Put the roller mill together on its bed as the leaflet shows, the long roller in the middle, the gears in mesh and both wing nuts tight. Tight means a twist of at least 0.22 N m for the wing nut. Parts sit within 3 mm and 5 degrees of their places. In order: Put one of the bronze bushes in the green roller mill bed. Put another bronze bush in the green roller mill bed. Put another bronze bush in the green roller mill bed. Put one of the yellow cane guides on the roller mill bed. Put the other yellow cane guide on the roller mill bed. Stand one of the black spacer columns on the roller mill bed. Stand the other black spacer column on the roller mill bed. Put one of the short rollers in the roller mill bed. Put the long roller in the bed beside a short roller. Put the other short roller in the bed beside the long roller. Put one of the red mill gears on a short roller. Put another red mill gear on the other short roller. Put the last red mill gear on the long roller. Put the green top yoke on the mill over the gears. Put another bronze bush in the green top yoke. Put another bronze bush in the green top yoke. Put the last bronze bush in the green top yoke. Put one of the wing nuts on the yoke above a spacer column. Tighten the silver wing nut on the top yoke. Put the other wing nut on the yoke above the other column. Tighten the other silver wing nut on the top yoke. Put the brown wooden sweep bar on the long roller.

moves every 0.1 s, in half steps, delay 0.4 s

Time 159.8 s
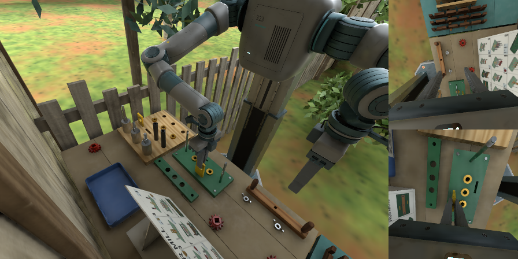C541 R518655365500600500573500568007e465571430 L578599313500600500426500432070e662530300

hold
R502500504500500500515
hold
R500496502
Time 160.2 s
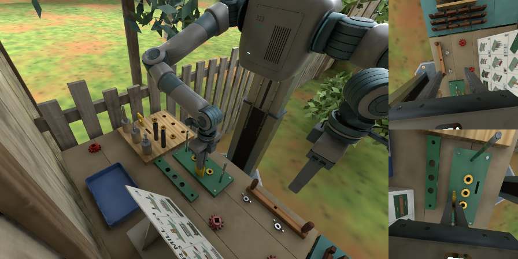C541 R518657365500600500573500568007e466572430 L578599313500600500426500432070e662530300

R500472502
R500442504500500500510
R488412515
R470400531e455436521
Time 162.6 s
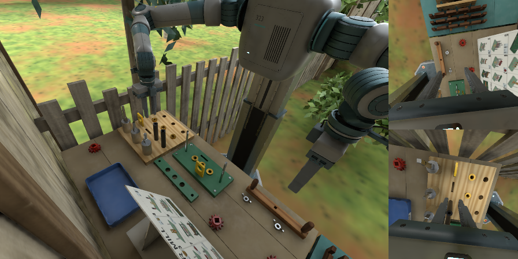C541 R450638430500600500573500568032e441546514 L577599313500600500426500432070e662530300

R491536511
hold
hold
hold
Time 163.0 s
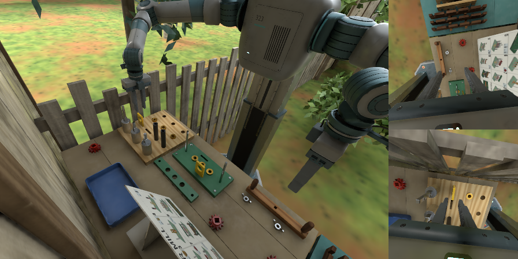C541 R437643444501600500574500568032e444545523 L577598313500600500426500432070e662530300

hold
hold
hold
R500498498
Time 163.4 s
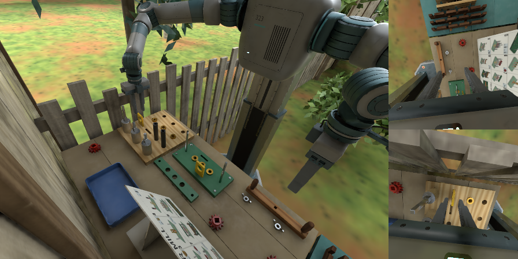C541 R436647444500600500574500568032e444546523 L577599313500600500426500432070e662530300

R502498498
R502498498
hold
hold
hold
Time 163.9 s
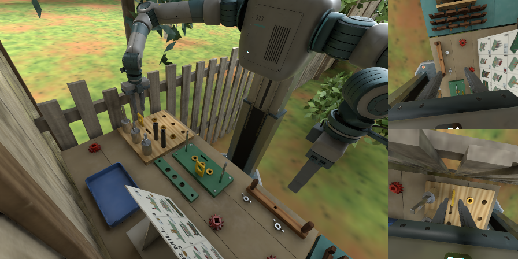C541 R436647444500600500574500568032e444546522 L577599313500600500426500432070e662530300

R502514502
R502532502
R502546502
R502548502
R502540502
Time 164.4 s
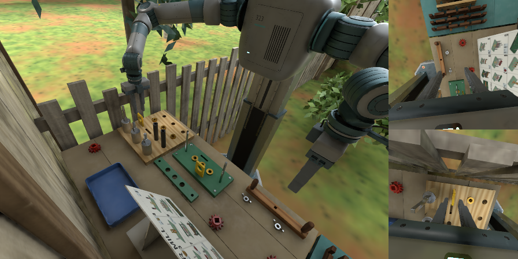C541 R436647444500600500574500567032e443546522 L577599313500600500426500432070e662530300

R502528502
R502514502
hold
hold
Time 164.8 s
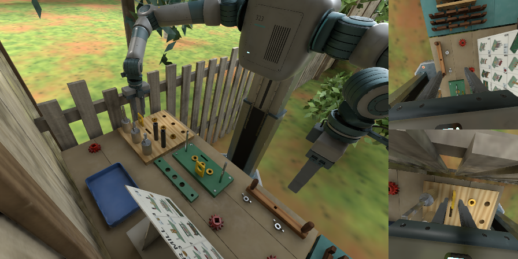C541 R436655444500600500574500568032e444550520 L577599313500600500426500432070e662530300

R500498500500500500468
hold
hold
hold
